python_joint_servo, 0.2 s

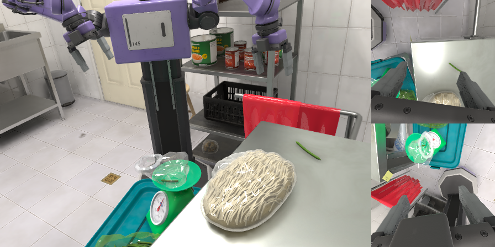R joints 146 55 53 120 108 79 -145, 425 -142 1098, 8 35 -93, -10 -93 -36, 94. L joints 151 -9 -32 104 34 -58 -66, 474 437 1034, 4 17 -98, 71 69 15, 94. Torso joints 741. Camera 1418 207 1384, -87 -7 -48, -2 100 -9
right.servo_j([2.544, 0.953, 0.917, 2.088, 1.878, 1.383, -2.524])
right.gripper.move(0.094)
left.servo_j([2.633, -0.151, -0.564, 1.812, 0.587, -1.008, -1.144])
left.gripper.move(0.094)
torso.move(0.741)

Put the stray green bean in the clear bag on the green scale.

right.servo_j([2.577, 1.099, 0.874, 2.117, 1.843, 1.405, -2.578])
left.servo_j([2.608, -0.122, -0.532, 1.804, 0.506, -0.898, -1.317])
